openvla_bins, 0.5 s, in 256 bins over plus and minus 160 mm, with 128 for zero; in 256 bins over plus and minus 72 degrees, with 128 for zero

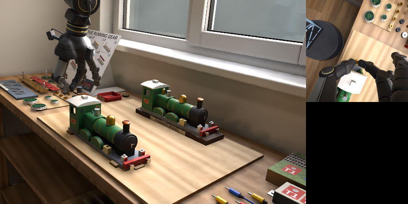R -264 -49 937, -25 85 46, 47 -30 83, 5, tips 0 -16 175, 30 104 172, 0 12 177, -30 104 172. Camera 397, 7 -95 -30

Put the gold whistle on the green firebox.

188 150 80 126 154 136 0 128 128 128 128 123 130 128 128 128 128 123 130
